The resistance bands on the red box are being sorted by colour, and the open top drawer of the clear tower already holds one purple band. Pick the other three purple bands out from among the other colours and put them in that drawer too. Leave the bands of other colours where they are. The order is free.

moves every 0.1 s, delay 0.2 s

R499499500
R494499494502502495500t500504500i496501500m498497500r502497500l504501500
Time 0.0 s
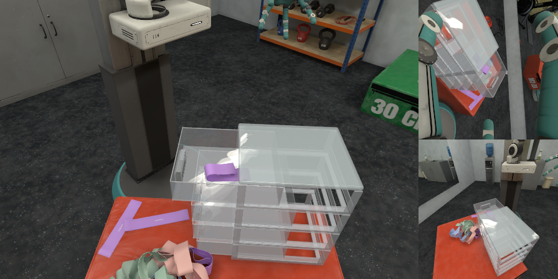C541 R564579495496549413401487498158t500410647i585472647m553573647r447573647l415472647e491481529

R486499484505505488500t500507500i493502500m496494500r504494500l507502500
R478498472508510480500t500510500i491503500m494492500r506492500l509503500
R471498463511514474500t500510500i490503500m494491500r506491500l510503500
R469499459513518470500t500509500i490504500m494491500r506491500l510504500
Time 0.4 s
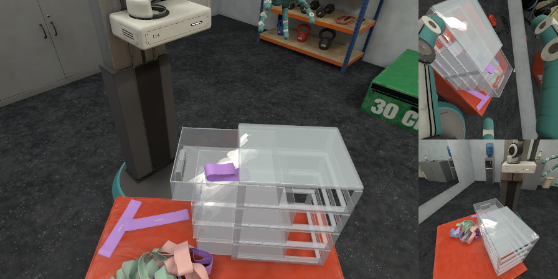C541 R559579489498556417400503505150t500417647i579474647m549567647r451567647l421474647e485477525

R468499460513520469500t500507500i490504500m494491500r506491500l510504500
R470499461512521470500t500505500i490504500m493491500r507491500l510504500
R470499462511522471500t500505500i490503500m493491500r507491500l510503500
R471500463511524472500t500506500i489503500m493491500r507491500l511503500
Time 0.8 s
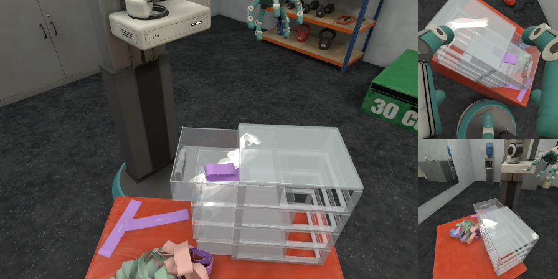C541 R547579472504570429417541536125t500427647i567479647m541556647r459556647l433479647e466470517

R471500464510525472500t500507500i489503500m493491500r507491500l511503500
R472499464509525472500t500508500i489503500m493491500r507491500l511503500
R472499464509526473500t500509500i489504500m493491500r507491500l511504500
R472500465509526473500t500509500i491503500m497496500r503496500l509503500
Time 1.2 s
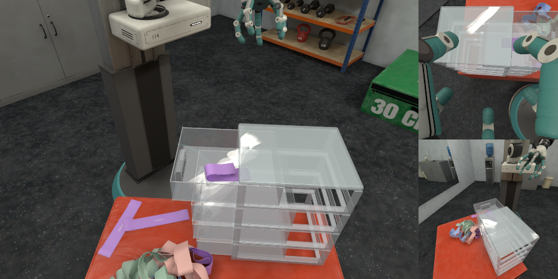C541 R536580456512578439458560568103t500435647i554482647m533546647r467546647l446482647e451467515

R472500465508527474500t500509500i495502500m497496500r503496500l505502500
R471500465508528474500t500509500i497501500m498497500r502497500l504501500
R471502465508528474500t500505500
R470504466508528475500t500505500
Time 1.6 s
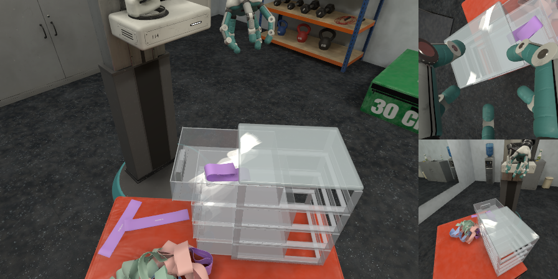C541 R525580441519580443513555582086t500446647i547485647m529540647r471540647l453485647e444467517

R469505467508528476500t500502499i497501499m498497499r502497499l503501499
R467507468508529476500t500506499i492503498m495493498r505493498l508503498
R466510470509529476500t500502500i499500500m500499500r500500499l499500500
R465513471510529477500t500502500m501501500r499501500l498499500
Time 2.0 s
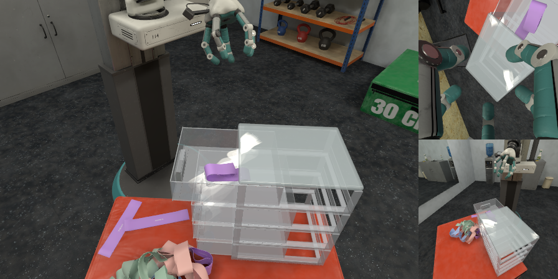C541 R512583426525579445563530572077t500451646i543486646m527537646r473537646l457486646e443467518

R464515472510530477500i504499501
R463518474510530478500
R461520477510530478500m501501500l499500500
R460522478511530479500
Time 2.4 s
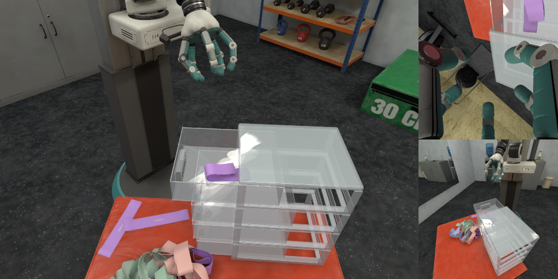C541 R496591413529579445594489533077t500453646i545486647m527538646r473538646l455485646e447467511

R459524480512530479500
R459527482512530479500
R458529483512531479500
R458530484511531479500
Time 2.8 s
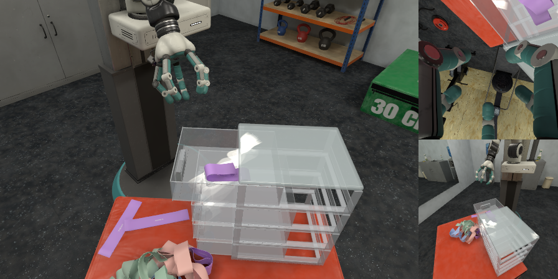C541 R481601406529579446592461492078t500453646i545486647m528538646r473538646l455485646e449469497

R458530485511531479500
R460530486510531479500
R462532488510531478500
R465532490509530478500
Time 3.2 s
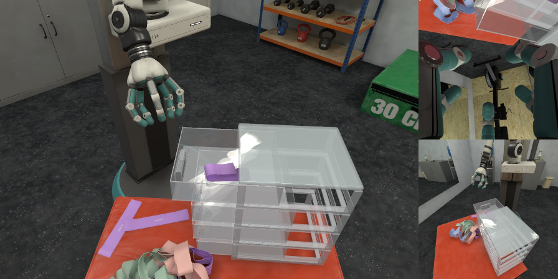C541 R464615399530579447562441447078t500453646i545486647m528538646r473538646l455485646e445475480

R469532492509530478500
R473533495509530478500
R477534498509530477500
R481534501509530477500
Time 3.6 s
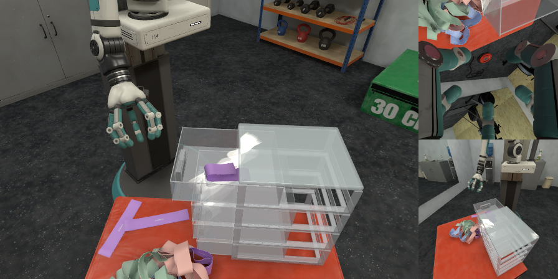C541 R451629394532577444511439422078t500453646i545486647m528538646r473538646l455485646e436485464

R484534503509531478500
R488535505509531478500
R491536508509530478500
R495538511509530479500
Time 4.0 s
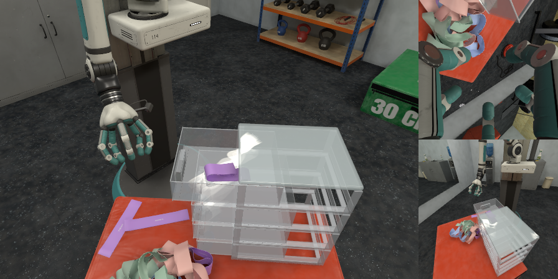C541 R444644395531574441455456422078t500453646i545486647m528538646r473538646l455485646e429498451

R498539512509531479500
R502540515509532480500
R504541517509532480500
R506542519509531481500
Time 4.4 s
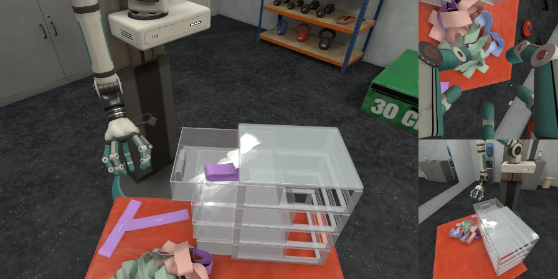C541 R442663401525574438412491453078t500453646i545486647m528538646r473538646l455485646e426513441

R506542519508531483500
R506536517506527486500
R505527513504520490500
R503516509502511494500
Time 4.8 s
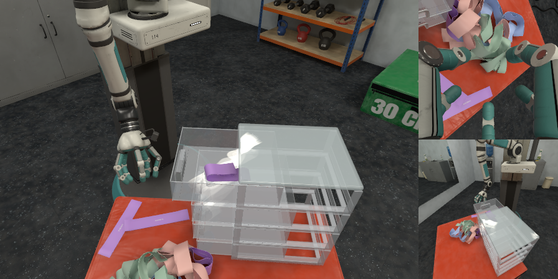C541 R444679407518576437402515490078t500453646i545486647m528538646r473538646l455485646e431530433

R501506504501504498500
hold
hold
hold
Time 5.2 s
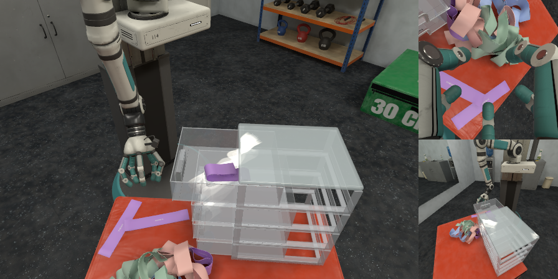C541 R445683409515577438402520501078t500453646i545486647m528538646r473538646l455485646e433535431

hold
hold
R500498501
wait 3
R500501501
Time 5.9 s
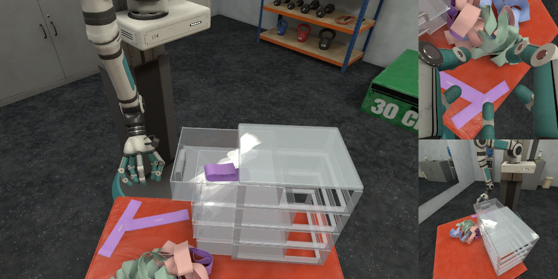C541 R445683409515577438402520501078t500453646i545486647m528538646r473538646l455485646e433535431

R500505501e501506500
R500510501e501511500
R500515501e500516500
R500519500e500520500
R500524500e500525499
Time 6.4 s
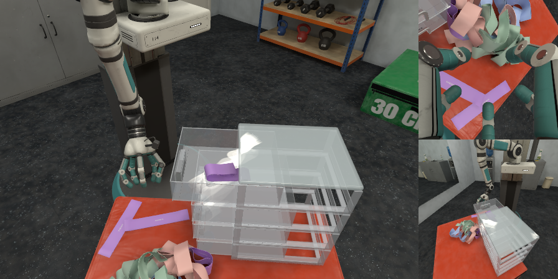C541 R445686409515577438402520501078t500453646i545486647m528538646r473538646l455485646e433539431

R500524501e500525499
R500522501e500523499
R499518501e500519500
R499517501e500518500
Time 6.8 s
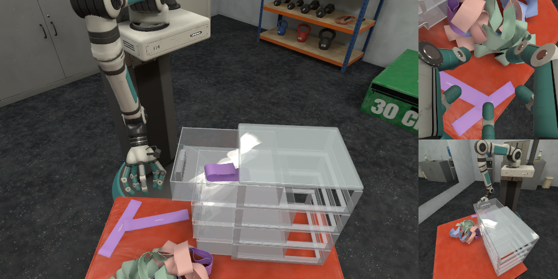C541 R445697409515577438402520501078t500453646i545486647m528538646r473538646l455485646e433549431

R500517501e501518500
R500518501e501519500
R500518501e501518500
R500517501e500518500
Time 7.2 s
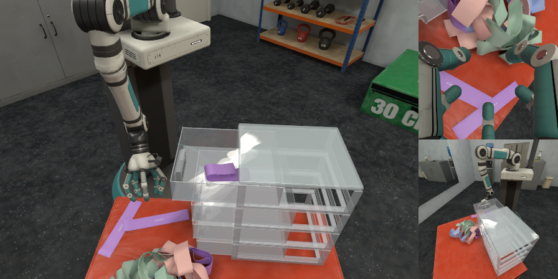C541 R445706409515577438402520501078t500453646i545486647m528538646r473538646l455485646e433557431

R500517500e501518500
R500518500e501519500
R500519501e500520500
R500518501e500519500
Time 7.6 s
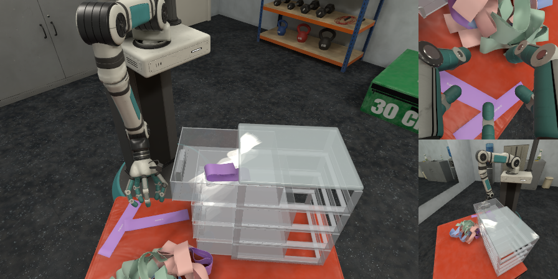C541 R445713409515577438402520501078t500453646i545486647m528538646r473538646l455485646e433565431

R500517501e500518500
R500516501e500517500
R500516501e500516500
R500517500e500517500
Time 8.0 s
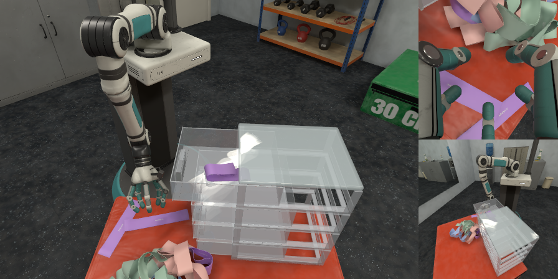C541 R445722409515577438402520501078t500453646i545486647m528538646r473538646l455485646e433573431

R500518500e500518500
R500517501e500518500
R500517501e500518500
R499516500e500517500
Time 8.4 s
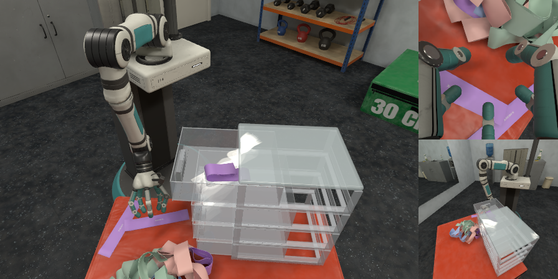C541 R445728409515577438402520501078t500453646i545486647m528538646r473538646l455485646e433581431

R499515501e500515501
R500510501e501510502
hold
hold
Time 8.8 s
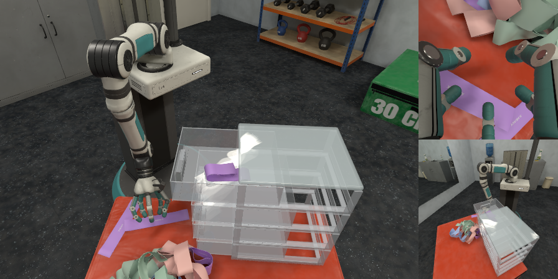C541 R445735409515577438402520501078t500453646i545486647m528538646r473538646l455485646e433587431

hold
hold
hold
hold
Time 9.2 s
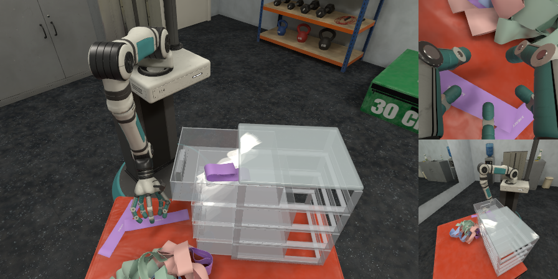C541 R445736409515577438402520501078t500453646i545486647m528538646r473538646l455485646e433587431

R500502500
R501504501
R502504501
R502504502
R502505502
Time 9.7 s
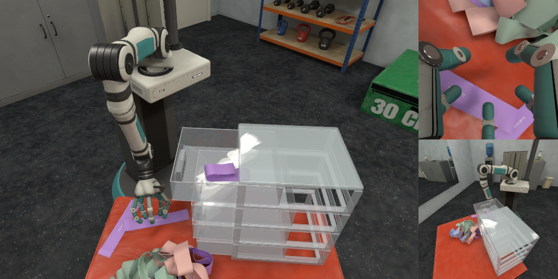C541 R445737409515577438402520501078t500453646i545486647m528538646r473538646l455485646e433589431

R502505502500501500500
R502504501
R502504501
R502504501
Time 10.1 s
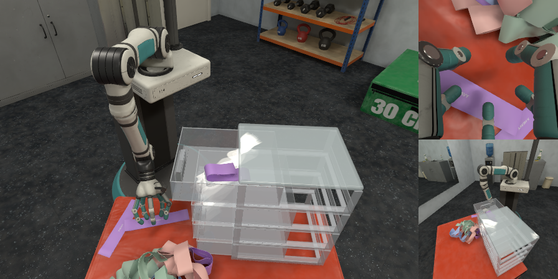C541 R446739410515577438402520501078t500453646i545486647m528538646r473538646l455485646e435591430

R502504502
R502504502
R502505502
R502505501
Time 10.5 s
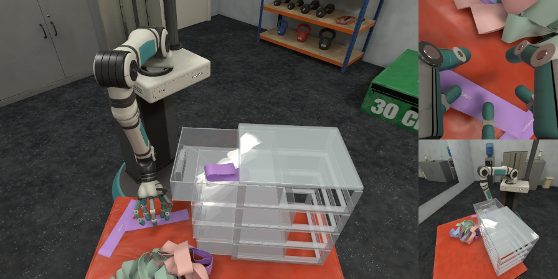C541 R447741410515577438402520501078t500453646i545486647m528538646r473538646l455485646e436593430

R502504501
R501504501
R500504501
R500504501
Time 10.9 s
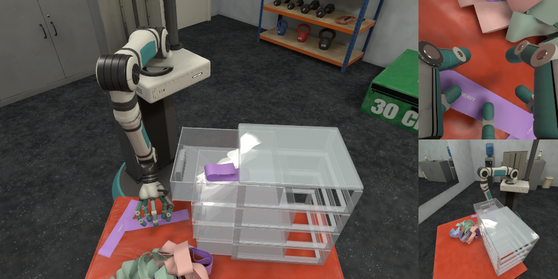C541 R448743410515577438402520501078t500453646i545486647m528538646r473538646l455485646e437596429

R500504500
R500504500
R500499500r499501501
hold
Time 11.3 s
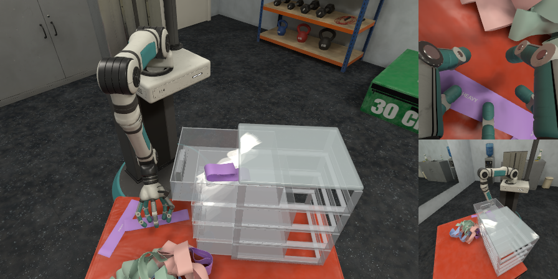C541 R448745411515577438402520501077t500453646i545486647m528538646r473537646l456485646e437597429

Rl498500501
hold
Rr499501500
hold
Ri499500500m499500500r500499500l501500500
R500501501499500500500t500504500i495501500m497497500r503496500l504501500
R501503502t500505500m497496500l505502500
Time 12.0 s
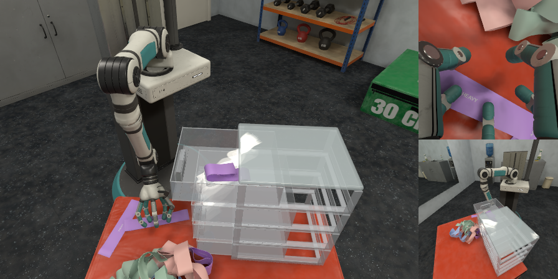C541 R448745411515577438402520501077t500453646i545486647m528538646r473538646l456485646e437597429

R501504502i495502500r502496500
R500503502t500505500i495502500m498496500r502495500l504502500
R499502501t500504500i495502500m498496500r501495500l503503500
R499502501t500505500i495501499m497496500r500495500l503503500
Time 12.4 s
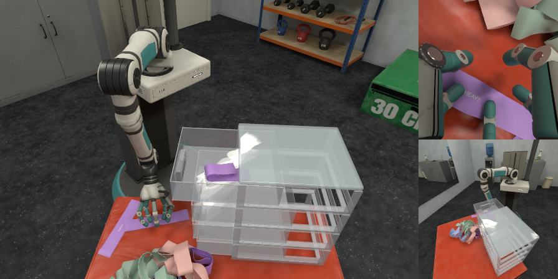C541 R448746412515577438402520501066t500459646i539488647m525534646r478534646l462485646e437598429

R500502501t500504500i495501499m497497500r500495500l503504500
R500502502t500504500i495501500m497497500r500495500l503504501
R500502502t500504500m497497500r500495500
R499502502t500504500i497501500m498496500r500496500l502504500
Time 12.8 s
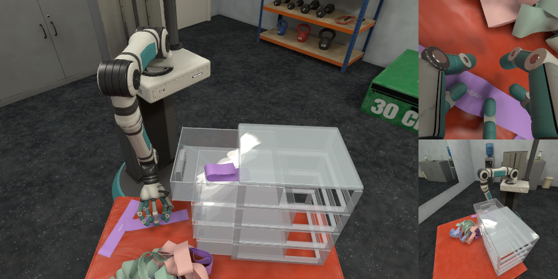C541 R448747412515577437402520501056t500464646i533489646m521530646r481530646l467486646e436599429

R499502502t500504500i496502500m498496500r500496500l503504500
R499502502t500504500i496502500m498496500r500496501l503504500
R499502502t500504500i496502500m497497500r500496501l502504501
R499502502t500504500i496501500m497497500r500496501l502504501
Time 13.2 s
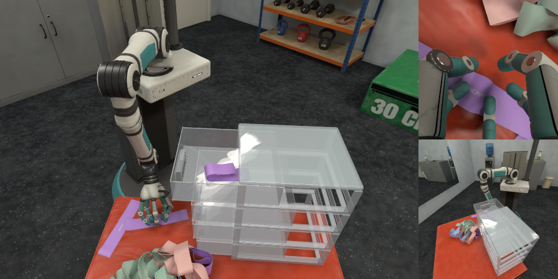C541 R447747413515577437402520501048t500468646i530490646m519526646r483527646l471487646e436600429

R500503502t500504500i495501500m497497500r500496500l503504500
R500503502t500504500m498496500r500495500l503504500
R499502502t500504500i495501500m498496500r500495500l503504500
R499502502t500504500i495502500m498496500r499495501l502504501
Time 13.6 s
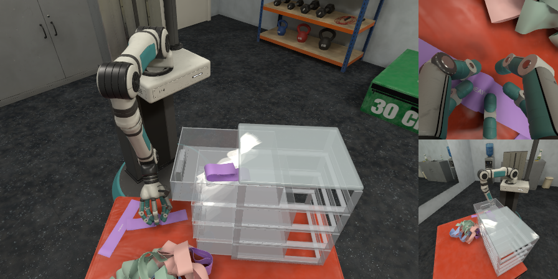C541 R447748414515577437402520501038t500473646i525492647m516523646r487524646l476488646e436601429

R499502502t500504500m497496500r499495501l502504501
R499502502t500504500i495502500r499495501l502505501
R499502502t500504500i495502500m497496500r500495500l503505500
R500503502t500504500i495502500m497496500r500494500l503505500
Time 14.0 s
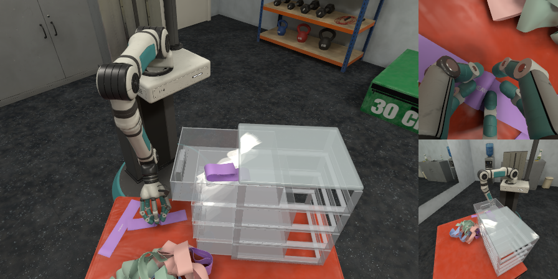C541 R447748415515576437402520501028t500478646i520493647m514518646r490520646l480489646e435602429

R500503502t500504500i495502500m497496500r500494500l503505500
R499502502t500504500i495502500m497496500l502505501
R499502502t500504500i494502500m497496500r499495501l502505501
R499503502t500505500i493502499m497496500r500494500l503506500
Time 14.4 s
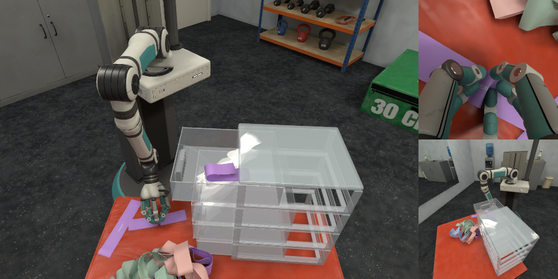C541 R447749415515576437402520501018t500483646i516495648m511514647r493516646l484490646e435603429

Rt500505500i492502498m497496500l504507500
R499502501t500505500i490502498m496495499r500494500l504507500
R499502501t500506500i495501498m495494499r500494500l499506500
Rt500507499m495494498r501493499
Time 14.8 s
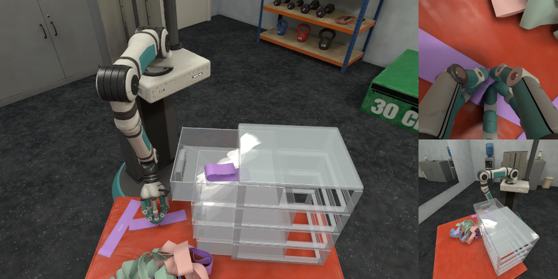C541 R447749416515576437402520501012t500487648i515496650m509512648r495513647l487490648e435603429

R499496501t500508499m494492500r502492499
R500488501500500500500t500509498m493492500r499496499
R500477501t500509499m493491499
R500466500t500509499m493491497
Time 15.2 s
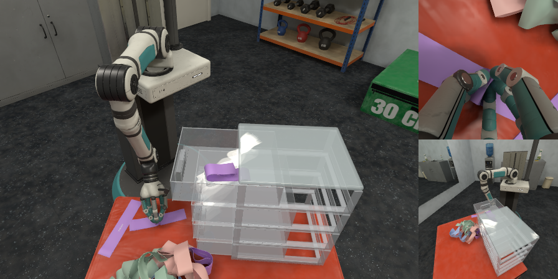C541 R447747416515576437402520501006t500491649i515496650m506509651r493512649l485492648e434601429

R499458500t500513494i483505491m489486491r509485491l512506493
R500454500t500521485i472509481m480472479r517473480l525510483
R500453500t500529476i462511469m473461465r523463467l535513472
R500454500t500530476i464512469m473462464r523463466l534512472
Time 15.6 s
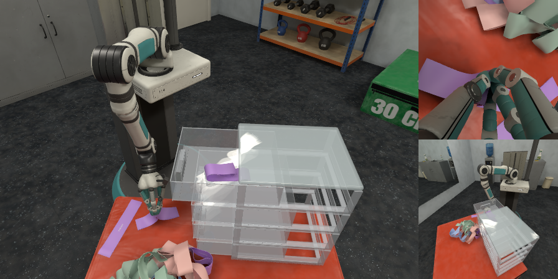C541 R447731416515576437402520501004t500493650i510497648m504508651r495513649l487495647e435584432

R500461501m474463465
R500470501499500500500r522465467l533513472
R500483500
R500493500
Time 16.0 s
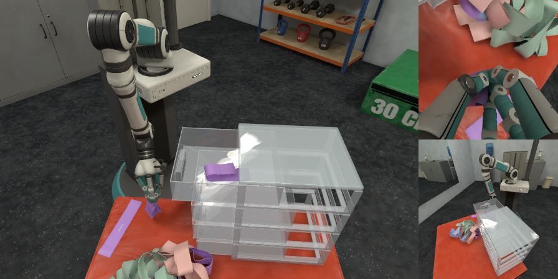C541 R447713416515576437402520501002t500492649i510495647m504506650r495511649l488494646e436566439

hold
hold
hold
hold
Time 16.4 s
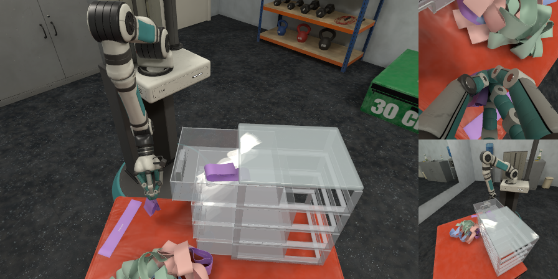C541 R447712416515576437402520501002t500492649i510495647m504506650r495511649l488494646e436564440

hold
hold
hold
hold
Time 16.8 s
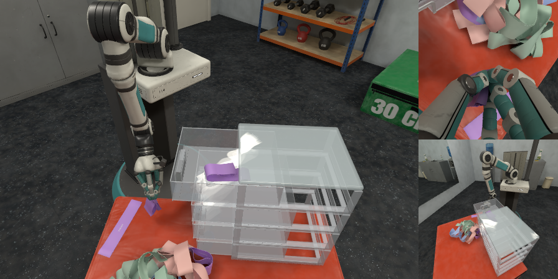C541 R447712416515576437402520501002t500492649i510495647m504506650r495511649l488494646e436564440

R498487497501499501500
R496474493502498502500
R494460489502498503500
R493452486502498505500
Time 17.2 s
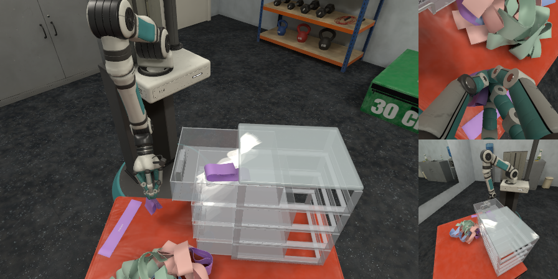C541 R446706414514577438402518500002t500492649i510495647m504506650r495511649l488494646e436558444

R493447486502498506500
R493446485501498506500
R492446485501498506500
R492446485501498507500
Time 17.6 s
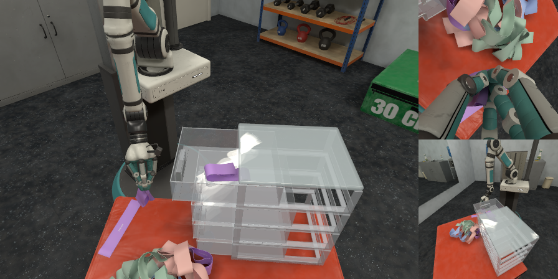C541 R443686408510579440401511498002t500492649i510495647m504506650r495511649l488494646e439536465

R492446485501499507500
R493447485500499507500
R493447485500499508500l532514473
R493447485501500508500
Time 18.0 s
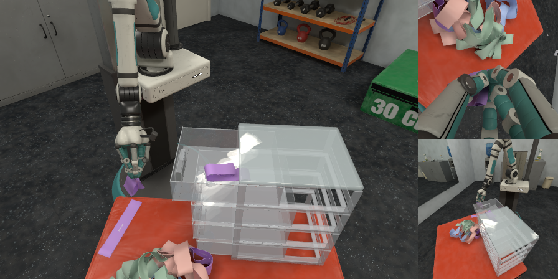C541 R440663402503580441400501496002t500492649i510495647m504506650r495511649l489494646e442524489

R492449485501501507500
R492452486501501507500
R495451486502501506500
R497447486502502506500
